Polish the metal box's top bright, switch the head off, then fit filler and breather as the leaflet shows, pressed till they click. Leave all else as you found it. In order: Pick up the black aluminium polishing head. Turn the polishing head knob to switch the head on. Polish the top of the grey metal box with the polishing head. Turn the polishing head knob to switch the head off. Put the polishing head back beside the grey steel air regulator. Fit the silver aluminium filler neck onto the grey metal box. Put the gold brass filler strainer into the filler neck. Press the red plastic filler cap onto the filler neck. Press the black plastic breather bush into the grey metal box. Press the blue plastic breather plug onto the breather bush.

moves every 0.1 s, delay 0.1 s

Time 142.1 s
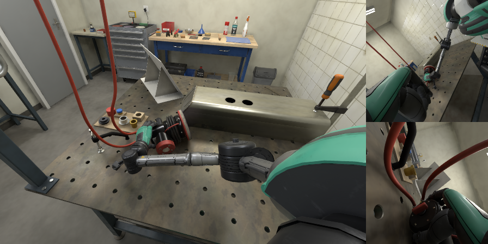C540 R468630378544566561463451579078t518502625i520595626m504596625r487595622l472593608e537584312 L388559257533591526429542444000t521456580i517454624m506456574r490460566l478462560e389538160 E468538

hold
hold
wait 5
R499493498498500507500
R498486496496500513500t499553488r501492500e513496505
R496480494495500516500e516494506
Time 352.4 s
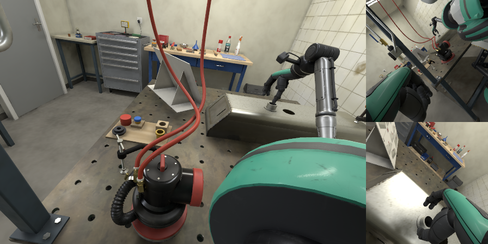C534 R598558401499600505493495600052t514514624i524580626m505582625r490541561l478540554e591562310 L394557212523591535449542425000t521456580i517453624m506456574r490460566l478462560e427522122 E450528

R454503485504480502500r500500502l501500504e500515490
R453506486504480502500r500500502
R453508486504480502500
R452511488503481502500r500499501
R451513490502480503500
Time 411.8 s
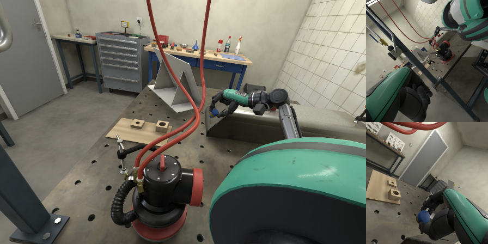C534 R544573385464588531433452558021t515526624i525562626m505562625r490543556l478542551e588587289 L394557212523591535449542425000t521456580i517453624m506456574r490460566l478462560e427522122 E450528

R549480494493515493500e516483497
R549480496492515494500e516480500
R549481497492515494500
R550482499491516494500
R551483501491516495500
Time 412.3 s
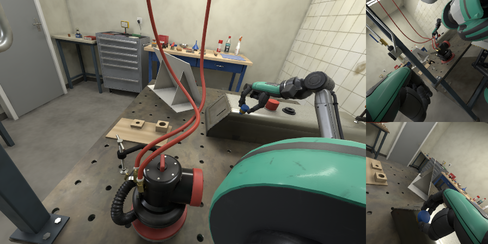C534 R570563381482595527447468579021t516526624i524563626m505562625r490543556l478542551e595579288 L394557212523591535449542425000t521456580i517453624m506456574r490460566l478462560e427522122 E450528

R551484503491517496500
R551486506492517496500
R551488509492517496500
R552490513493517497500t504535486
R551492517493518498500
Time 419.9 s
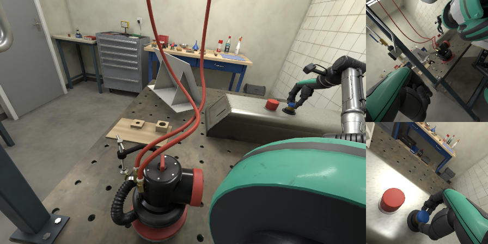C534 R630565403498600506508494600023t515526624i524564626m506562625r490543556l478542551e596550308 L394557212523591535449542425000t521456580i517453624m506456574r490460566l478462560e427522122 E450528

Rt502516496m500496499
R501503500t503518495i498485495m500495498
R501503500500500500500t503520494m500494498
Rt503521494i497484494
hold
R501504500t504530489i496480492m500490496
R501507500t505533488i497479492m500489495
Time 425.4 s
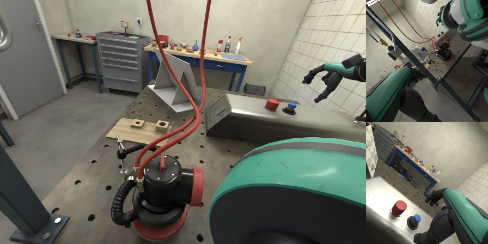C534 R622540381500591540499460591075t515502624i524591625m506591625r490540566l479539560e600569292 L394557212523591535449542425096t515512623i521397625m504393625r487393622l472397603e427522122 E450528

hold
hold
hold
hold
hold
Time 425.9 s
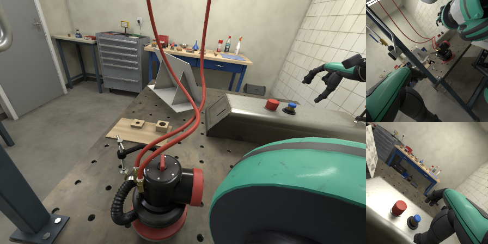C534 R622540381500591540499460591075t515502624i524591625m506591625r490540566l479539560e600569292 L394557212523591535449542425096t515512623i521397625m504393626r487393622l472395602e427522122 E450528

hold
hold
hold
hold
hold
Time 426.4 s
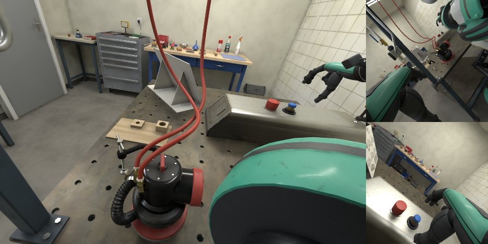C534 R622540381500591540499460591075t515502624i524591625m506591625r490540566l479539560e600569292 L394557212523591535449542425096t515512623i521397625m504393626r487393622l472395602e427522122 E450528

done
